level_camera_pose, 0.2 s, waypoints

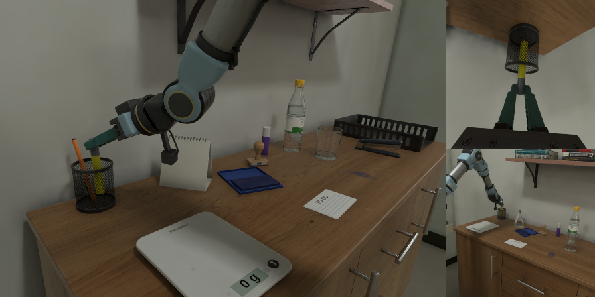R -250 178 556, -81 46 35, -40 0 -92, 15. Camera 324, 1 30 95, 100 -5 0
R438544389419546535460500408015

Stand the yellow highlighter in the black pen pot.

R437552389419546536460500409000
